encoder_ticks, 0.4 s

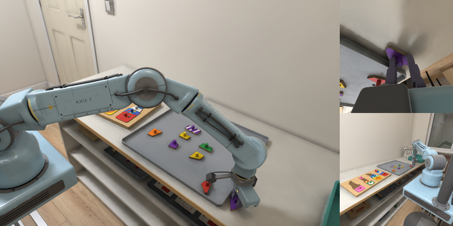R joints 40 71 -24 59 10 65 -46, 489 -518 23, 0 0 -100, -60 -80 0, 21. Torso joints 519. Base. Camera -6 -645 637, 64 54 -55, 66 -75 4
2503,2854,1772,2715,2163,2793,1525,21,519,0,0,2048

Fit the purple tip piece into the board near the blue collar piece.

2503,2854,1772,2714,2163,2793,1525,0,519,0,0,2048
